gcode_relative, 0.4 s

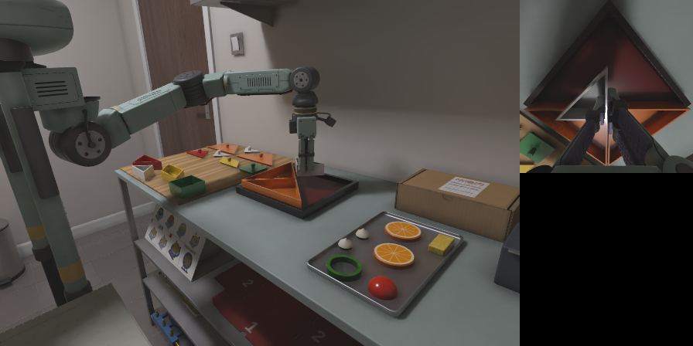R 710 -343 85, -1 -1 -100, -76 -65 1, 3. Base. Camera -12 -836 369, 68 65 -33, 67 -74 -6

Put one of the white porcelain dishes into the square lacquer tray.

G91 G1 X-1.4 Y0.3 Z-21.7 A0.0 B0.0 C0.0 S0.0
